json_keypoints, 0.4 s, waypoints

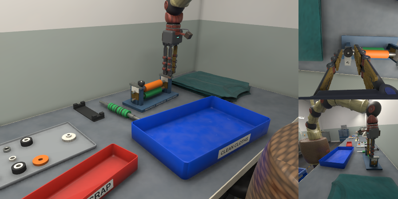R 793 -266 132, 0 0 -100, -25 97 0, 36. Base. Camera 28 470 434, 72 -58 -39, -62 -79 2
{"arm": {"points": [793.0, -266.2, 252.1, 800.1, -293.2, 132.1, 786.2, -238.5, 132.2]}, "base": [0.0, 0.0, 0.000]}

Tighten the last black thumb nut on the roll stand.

{"arm": {"points": [793.6, -265.7, 252.7, 820.2, -274.6, 132.7, 767.0, -255.8, 132.8]}, "base": [0.2, 0.1, 0.000]}
